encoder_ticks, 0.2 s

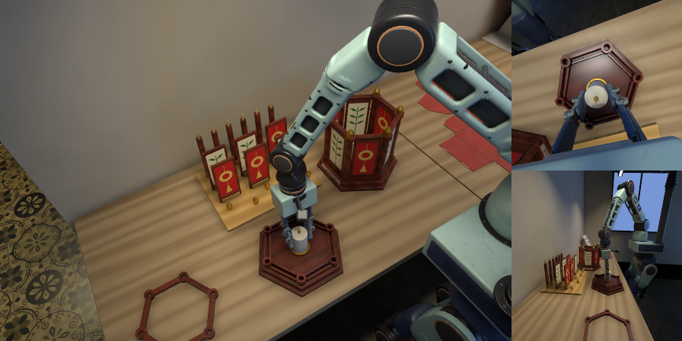R joints -41 47 1 108 9 31 37, 339 317 91, -13 1 -99, 5 100 0, 43. Torso joints 432. Base. Camera -133 605 984, 61 -25 -75, -48 -87 -10
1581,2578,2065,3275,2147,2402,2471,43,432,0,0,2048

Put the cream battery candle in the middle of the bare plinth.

1581,2578,2064,3274,2146,2403,2472,37,432,0,0,2048
